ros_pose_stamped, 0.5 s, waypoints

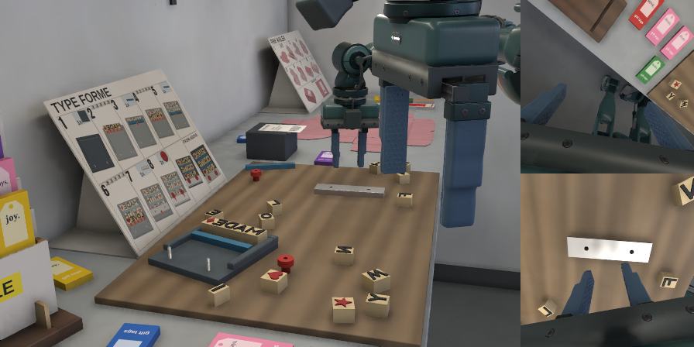R 330 -471 88, 1 0 -100, -100 -6 -1, 40. L 353 270 288, 0 0 -100, 18 -98 0, 110. Base. Camera 454 699 430, 5 -95 -30, -100 -4 -3
right_pose: {position: {x: 0.3303, y: -0.4711, z: 0.0883}, orientation: {x: -0.727, y: 0.687, z: -0.006, w: 0.003}}
right_gripper: {position: 0.0397}
left_pose: {position: {x: 0.3529, y: 0.2697, z: 0.2884}, orientation: {x: 0.996, y: 0.090, z: 0.000, w: 0.002}}
left_gripper: {position: 0.1100}
base: {forward: 0.0000, left: 0.0000, turn_left: 0.000}

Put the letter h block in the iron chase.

right_pose: {position: {x: 0.2362, y: -0.5743, z: 0.0894}, orientation: {x: -0.586, y: 0.810, z: -0.003, w: -0.003}}
left_pose: {position: {x: 0.3529, y: 0.2698, z: 0.2887}, orientation: {x: 0.996, y: 0.090, z: 0.000, w: 0.002}}
base: {forward: -0.0001, left: -0.0001, turn_left: 0.000}
